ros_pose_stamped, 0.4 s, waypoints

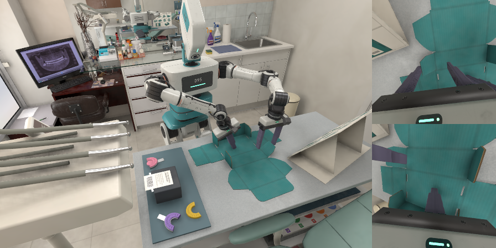R 473 41 16, 5 37 -93, -11 -92 -38, 0. L 572 166 56, 0 -6 -100, -11 -99 6, 86. Base. Camera 1100 -512 742, -75 33 -58, 43 90 -4
right_pose: {position: {x: 0.4725, y: 0.0406, z: 0.0162}, orientation: {x: -0.980, y: 0.057, z: -0.012, w: 0.192}}
right_gripper: {position: 0.0000}
left_pose: {position: {x: 0.5722, y: 0.1663, z: 0.0556}, orientation: {x: 0.998, y: -0.053, z: 0.000, w: 0.028}}
left_gripper: {position: 0.0863}
base: {forward: 0.0000, left: 0.0000, turn_left: 0.000}

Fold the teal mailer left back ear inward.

right_pose: {position: {x: 0.4729, y: 0.0393, z: 0.0076}, orientation: {x: -0.980, y: 0.057, z: -0.011, w: 0.188}}
left_pose: {position: {x: 0.5668, y: 0.1183, z: 0.0761}, orientation: {x: 0.998, y: -0.054, z: -0.002, w: 0.034}}
left_gripper: {position: 0.0853}
